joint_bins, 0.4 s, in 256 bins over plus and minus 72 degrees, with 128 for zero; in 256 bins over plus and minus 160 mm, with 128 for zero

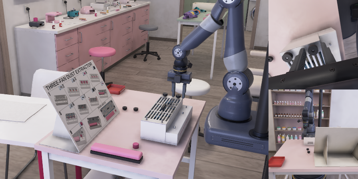R joints 10 16 121 0 43 -98, 335 -48 110, 0 0 -100, -100 2 0, 40. Torso joints 505. Base. Camera -3 1469 718, 33 -87 -35, -93 -36 2

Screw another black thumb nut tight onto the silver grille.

128 129 128 128 128 145 32 128 128 128 128
